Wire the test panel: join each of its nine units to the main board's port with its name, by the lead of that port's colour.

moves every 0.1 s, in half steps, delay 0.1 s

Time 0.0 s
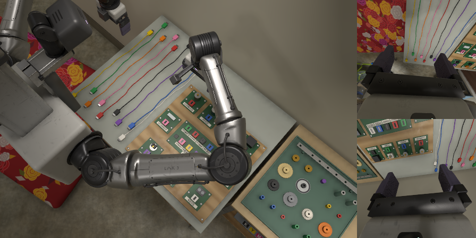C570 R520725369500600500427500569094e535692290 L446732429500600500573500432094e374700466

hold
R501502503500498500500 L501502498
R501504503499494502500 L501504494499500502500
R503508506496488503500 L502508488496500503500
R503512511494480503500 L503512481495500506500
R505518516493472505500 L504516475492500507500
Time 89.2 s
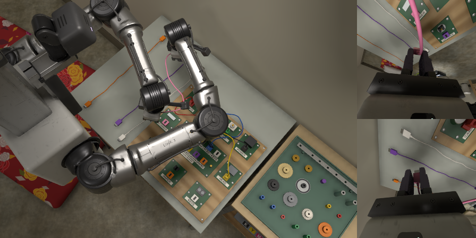C570 R509759408509599508475510404017e529729328 L484749347496599511475509403017e450696415

R507484443509524525500 L560512468494530472500
R507484443511524526500 L555522468494530472500
R509488443512524524500 L553536474491530473500
R512492442514524525500 L546550475491530475500
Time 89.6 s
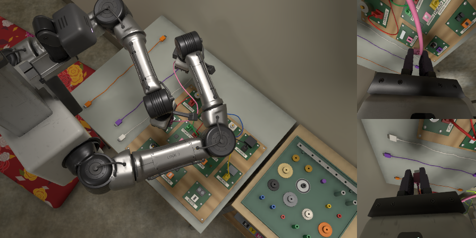C570 R510756396494599516457512411017e534733313 L496754340517598504457511410017e452700411

R511492444515524523500 L541560477488530476500
R513494445517524524500 L531572480488530476500
R513496445517524522500 L525578486487530478500
R511498451516520519500 L516576491488528480500e501556520
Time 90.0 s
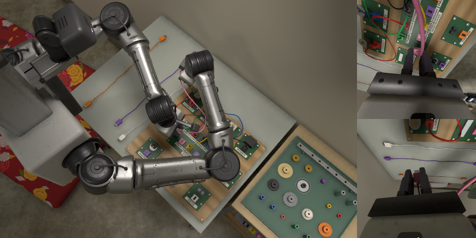C570 R513754384482594529440513421017e536738295 L503767336533594491441513420017e454711413

R510498457514518514500e497522432 L510568495489524483500e496548522
R507496471509512510500 L505550498492516488500e495534517
R505500481506508507500 L502534501494510493500
hold
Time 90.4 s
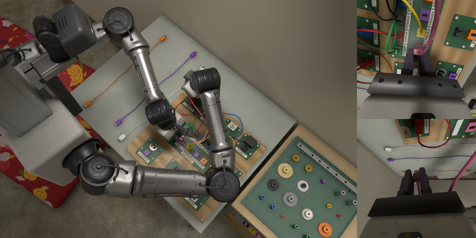C570 R514754377478590538432514428017e535741284 L504778335539590481432514428017e453719416

R501500496
L500500500
R500500500
hold
L500502500
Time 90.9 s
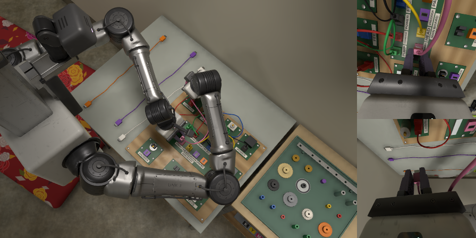C570 R514754377478589539432514428017e535741283 L504779335539590481432514428017e453719417

L498512499
L499524497500502500500
L499524497
L500516500
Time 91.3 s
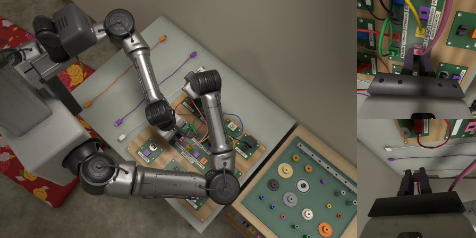C570 R514754377478590539432514428017e535741283 L504782335539590480431514429017e453722416

L498508499
L498506499
L495504496497500503500
L495506496493500506500
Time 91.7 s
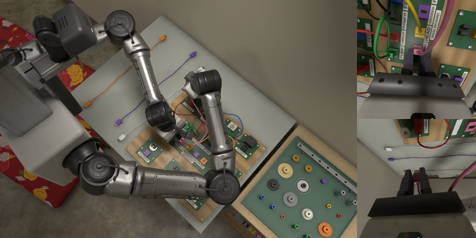C570 R515754377478590539432514428017e535741283 L504783335539590480432514428017e453722417

L496506499489500511500
L499508502489500513500
L501510503489500513500
L501512503492500510500
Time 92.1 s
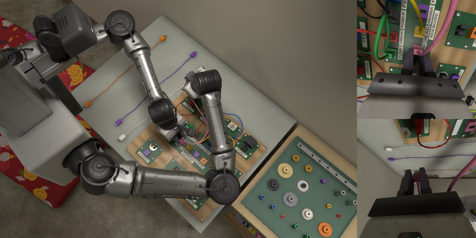C570 R515754377478590539432514428017e535741283 L504784335533590472431503428017e452725419

hold
L499510502
L499510502501500503500
hold
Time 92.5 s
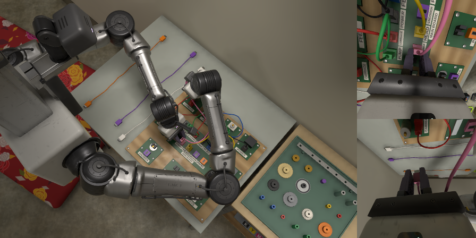C570 R515754377478590539432514428017e535741283 L505784335531590470431500428017e452727420

hold
hold
hold
L499516502
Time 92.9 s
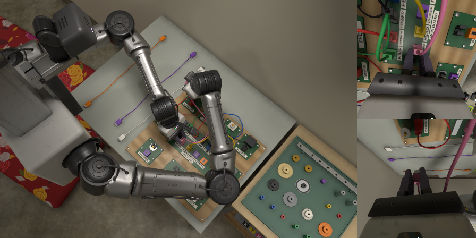C570 R515754377478590539432514428017e535741283 L505784335531590470431500428017e452727420

L497522501
L497526501
L497528501
hold
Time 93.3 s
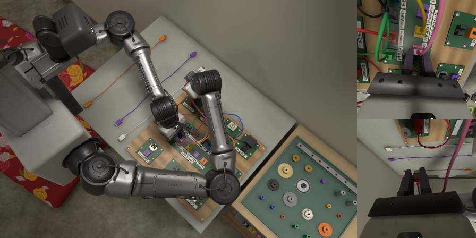C570 R515754377478590539432514428017e535741283 L505785335532590470431500428017e452727420

hold
L497508501
L497500501
L497498501
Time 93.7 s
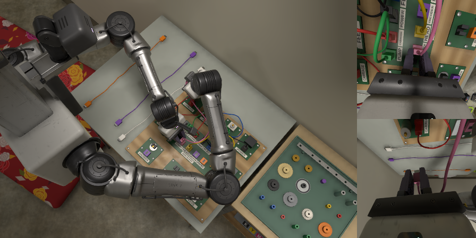C570 R515754377478590539432514428017e535741283 L505785335532590470431500428017e452728420

hold
hold
L497498501
hold
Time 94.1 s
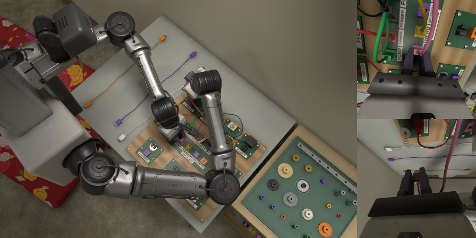C570 R515754377478590539432514428017e535741283 L505785335531590471431500428017e452728419

hold
hold
L497498501500500500510
L497498501500500500508
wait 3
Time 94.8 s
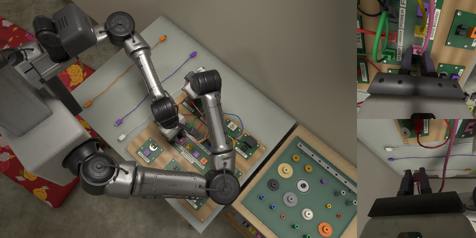C570 R514754377478590539432514428017e535741283 L504785335531590471431500428027e452727419

L499494502
L496486505e498482506
L490468509
R499502497 L483448515502498501500
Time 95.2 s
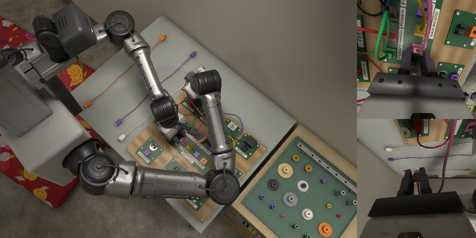C570 R514754377478590539432514428017e535741283 L504783336531590471431500428025e451724421

R501502487 L481426516505492504500
R504498474502498501500 L478410513507488509500
R506490457 L472402511508482512500
R504484441501498503500 L468400511509478514500e489416496
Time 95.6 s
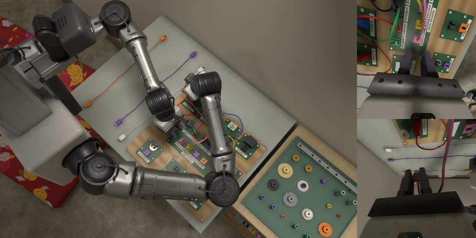C570 R515754374477589539432514428017e535741278 L499767339529593476435500424025e450712423

R486484437 L464410510512476518500e490418487
R464488439 L457426507514474520500
R444498450500498500500 L447448499515474523500
R431510462 L436464492514474525500
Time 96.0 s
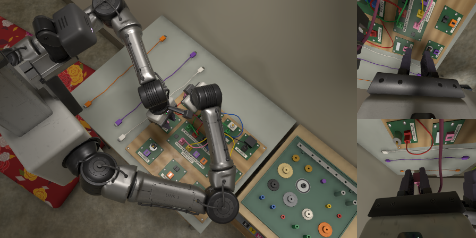C570 R512751363476589539432514428017e533739269 L493751341522597486448500415025e448701421

R429530472 L434482493511476526500
R435548474498500499500 L435496500511476526500
R447570475498502499500 L447510516509478525500
R463588475 L460520530508480524500
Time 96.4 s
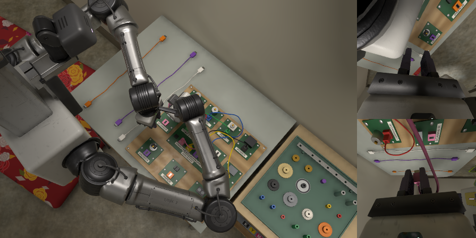C570 R497758355477589539433514427017e531742262 L478747340504600499466500406025e448694417

R479590477 L472520534505482521500
R489578483498500499500 L478512530505486515500
R497558490 L484504519503492510500
R499538497 L487500512502494505500
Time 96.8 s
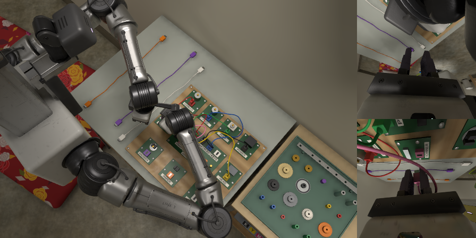C570 R493773351477589539432514428017e528747257 L473750346492600502476500403025e447695420

R500520500500502500500 L491498505
R500506500
hold
hold
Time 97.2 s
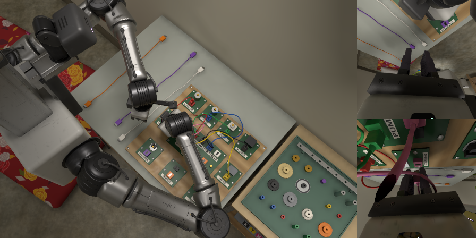C570 R493779351478590539432514428017e527749256 L471750347490599503479500402025e446695422

R500510500
R501522498
R501524498
R500516500
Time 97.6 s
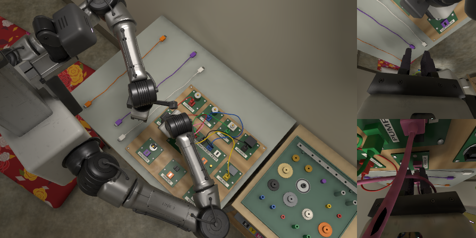C570 R493781351478590538432514428017e527750255 L471750347490599503478500402025e446695422

R500510500
R498504499
R497502497497500501500
R496504494492500503500
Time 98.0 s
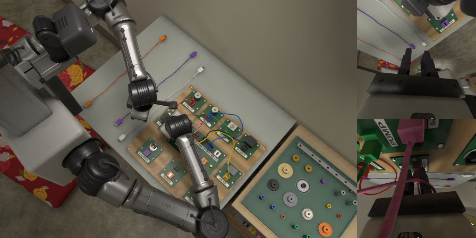C570 R493783350478590538432514428017e526751255 L471750347490599503478500402025e446695422

R499506497490500509500
R500506500487500510500
R502508501487498510500
R504510501488500508500
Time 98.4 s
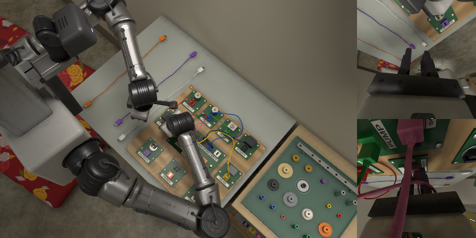C570 R493783351472590532431504427017e527751257 L471750347490599503478500402025e446695422

hold
hold
R500506500498500499500
hold
hold
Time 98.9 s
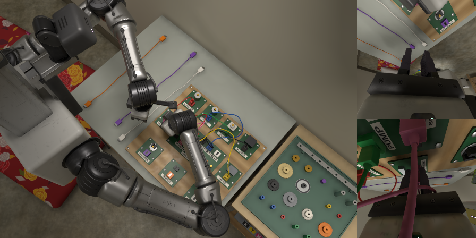C570 R493784351469590529431500428017e527752259 L471750347490599503478500402025e446695422

R500512500
R500518500
R500522500
R500522500
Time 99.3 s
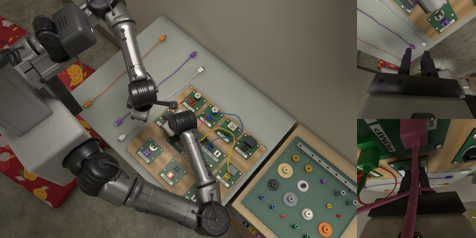C570 R493785351469590530431500428017e527752258 L471750347490599503478500402025e446695422

hold
R500518500
R500508500
R500500500
R500496500
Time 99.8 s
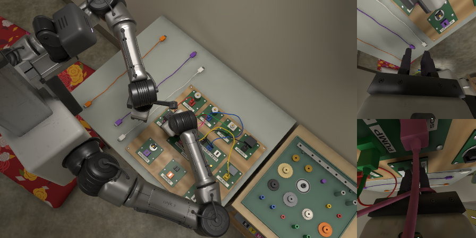C570 R493785351469590530431500428017e527752259 L471750347490599503478500402025e446695422

hold
hold
hold
R501498498502500501510
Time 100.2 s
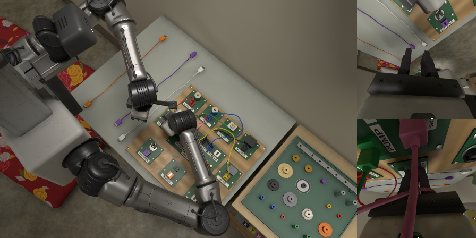C570 R493785351470591529431500428017e527752259 L471750347490599503478500402025e446695422

R501498498502500501504
hold
hold
hold
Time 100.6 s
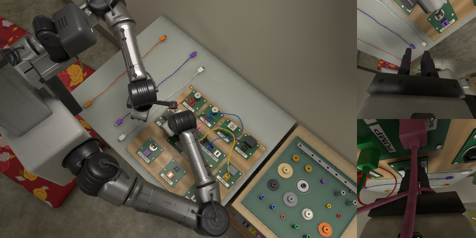C570 R493785351470591530431501428025e527752258 L471750347490599503478500402025e446695422

hold
R500498500
R503490497
R509478495498498499500
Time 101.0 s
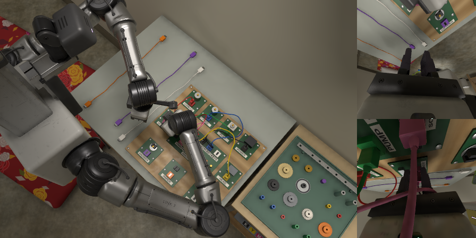C570 R493784351470591530431500428021e527752258 L471750347490599503478500402025e446695422

R515456489497496497500e508470497 L500500500501498503500
R518436488496492494500e512462503 L497502501500494504500
R519418497492484488500e521460528 L490504503500490511500
R515412510485476483500 L484506502502484516500
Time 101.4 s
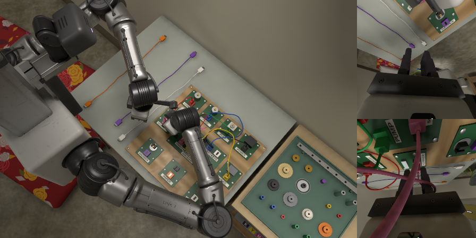C570 R496774348471592526434501425021e528747258 L470750347487599502481500402025e446695421

R513414527483470478500 L476504506503482519500
R511424537483470476504 L474504507502480518500
R510436547484470474500e526456605 L472504506502480518500
R511448554486470475500e518438602 L470506505502482518500
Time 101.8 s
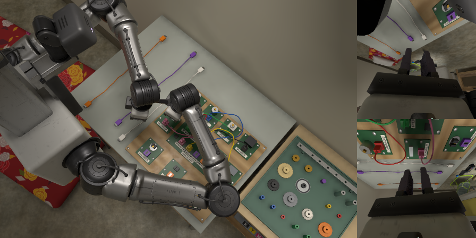C570 R499756355484598509453501412025e536737280 L465751348473596501496500400025e446697423

R511460560489470474500e513422589 L472510506501482520500
R512472563489472474500e506420584 L473512509499480519500
R512482567491472473500e497420578 L474514507499480519500
R514494570492472471500e492428574 L476516508497482518500
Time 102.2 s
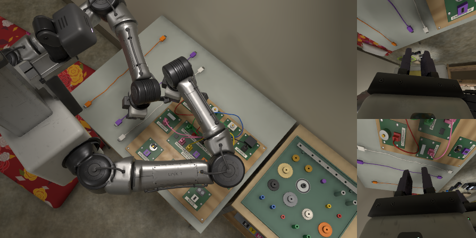C570 R501750366499600500469500405025e537725294 L460753350462593497508500400025e445699425

R514502570494472472500e485426571 L478518506496482520500
R516508569496472471500e481444570 L480520507496482520500
R518514569498470471500 L480524507496482520500
R517520571499470470500 L482524508495482517500
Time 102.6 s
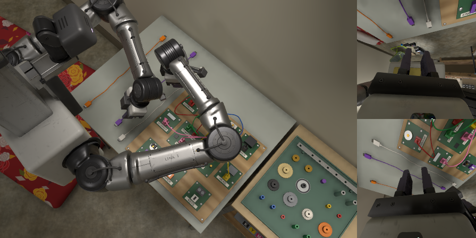C570 R505751382523597498492500400025e534710312 L455757351449585489522500402025e444706430

R519526572501472470500 L484526509495480517500
R519528572503472471500 L484526507495482517500e492528520
R520532570503472471500 L483526504493482519500e489528522
R522534571505472472500 L483528504493482519500e489536522
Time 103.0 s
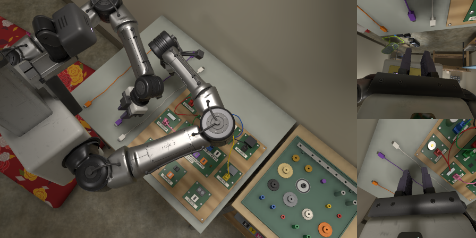C570 R508755395540592504510500400025e531710321 L452762352442579480533500406025e443711433

R521534573507472471500 L483528504493480519500e486542525
R521532573509470471500 L485528505493482517500e483538526
R520536570509470471500 L483530504492482516500
R521534568511472472500 L484528502492482516500
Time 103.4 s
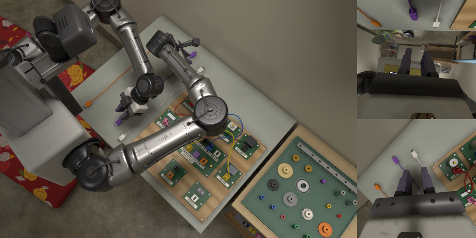C570 R513763412557580519532499405025e526713333 L448769353435568466547500411025e439720439

R521534568513472473500 L484528502489480517500
R521536566514470475500 L483528504490482515500
R518538563514470475500 L483530504490482515500
R519540557517472474500 L484530502490482515500
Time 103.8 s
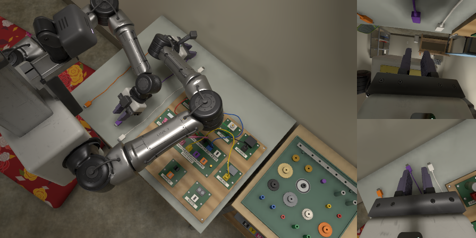C570 R517769424565568535548499412025e524716337 L445774354434560455556500417025e436727443

R514542551518472477500 L487530501488480515500
R512544541519470479500 L489528502488482515500
R508542529518474481500 L490526503489484513500
R504540517515478484500 L496522500489486511500
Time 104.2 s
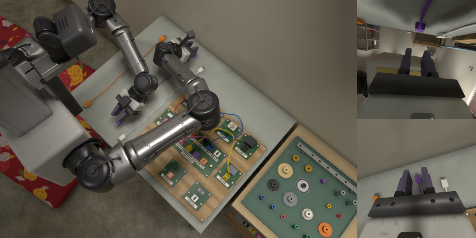C570 R520778434566549557566499425025e523725339 L442780355435547440568500426025e429739448

R502530507511484489500 L497516501493490508500
R501520503509490495500 L499510502496494505500
R500510500
hold
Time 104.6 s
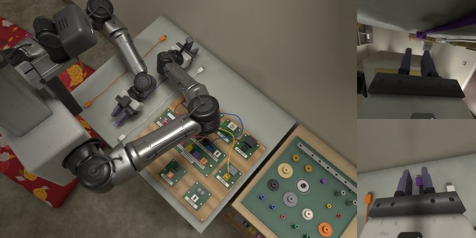C570 R521782435564542565571500430025e524729338 L442783355436542435571500430025e426743450

hold
hold
R500510500 L501510498
R500522500 L501522498501498498500
R500530500 L501528498
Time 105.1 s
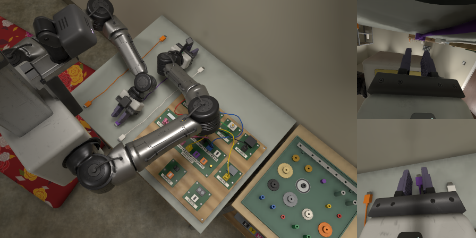C570 R521784435563542565571500430025e524730338 L442785355437542435572500430025e426744449

R500530500 L500528500e496510499
R500524500 L500524500500498500500e500508496
R502518501 L500520500
R500512500 L500512500
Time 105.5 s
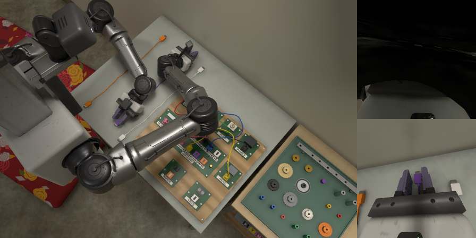C570 R521789435563542565571500430025e523733339 L442789355438543434573500431025e426746449

hold
hold
R500500500500500500475 L500500500500500500475
hold
hold
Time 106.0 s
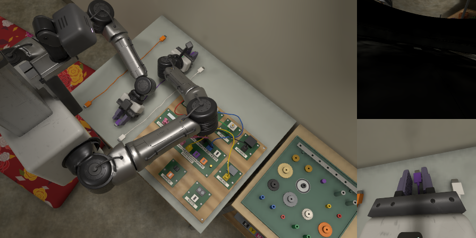C570 R521790435563542565571500430025e523734339 L442790354438543434573500431025e426747449

hold
hold
hold
hold
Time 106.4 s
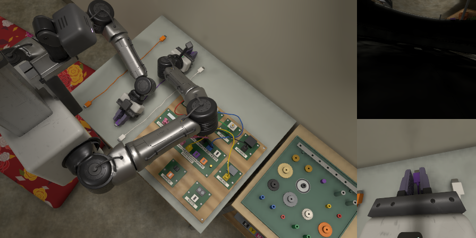C570 R521790435563542565571500430017e523734339 L442790354438543434573500431017e426747449

hold
R500492500497502501500 L500496500503502499500
R501482498496506505500 L500488500504506495500
R502464494492512510500 L503478499510512491500
R503450486490518513500 L507470498513518488500
R506432474486522518500 L512462496517524485500
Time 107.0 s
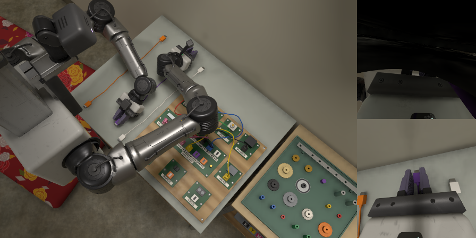C570 R521785435565548559567500426017e523729339 L442787354436548440569500427017e430741447

R507422460485526522500 L516456493518528481500
R507420449486526525500 L517454489519530479500
R508426441488528525500 L517454489518530477500
R511434433488528525500e511474477 L514454486516528476500e538426459
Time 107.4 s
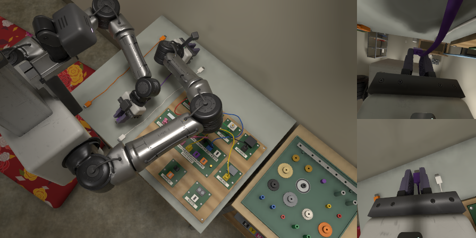C570 R522772428566561545555502417017e525721336 L445779353434561457555502417017e437731442

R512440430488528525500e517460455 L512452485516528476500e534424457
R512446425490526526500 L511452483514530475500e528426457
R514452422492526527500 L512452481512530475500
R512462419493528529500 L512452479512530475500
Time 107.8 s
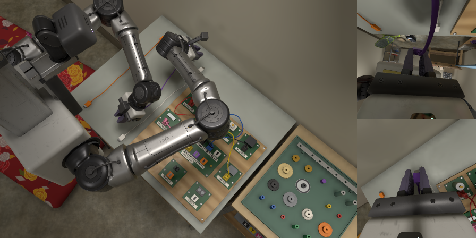C570 R524758412559577526536504407017e530711324 L448769350440578481535504406017e445712431

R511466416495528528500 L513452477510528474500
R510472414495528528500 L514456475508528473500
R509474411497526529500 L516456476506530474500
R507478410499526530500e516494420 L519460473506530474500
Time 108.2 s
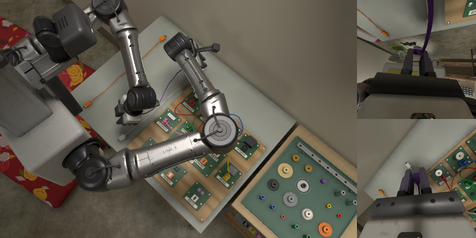C570 R526751397548587514519506402017e533710314 L450760346452588496519505402018e447703424

R506482408500526528500e514498415 L522464472504530474500
R503486405500526528500e510500409 L524470471503530471500
R498490400502526529500 L528476472503530471500
R496492400504526527500 L529482470502530473500
